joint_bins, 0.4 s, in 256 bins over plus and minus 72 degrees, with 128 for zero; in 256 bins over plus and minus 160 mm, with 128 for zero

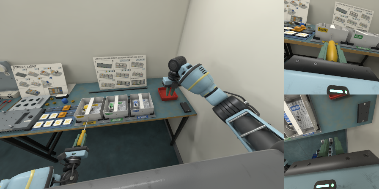R joints 75 30 -49 75 61 -109 33, 557 -258 218, 0 1 -100, 0 -100 -1, 20. L joints 56 54 -115 99 -63 -81 -44, 430 324 44, 100 -1 0, -1 -100 -5, 26. Torso joints 505. Base. Head -8 42. Camera 112 -12 637, 74 -10 -67, -14 -99 0

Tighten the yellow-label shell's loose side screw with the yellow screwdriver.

128 128 128 128 128 128 128 46 129 128 123 130 128 123 95 1 128 128 128 128 128 128
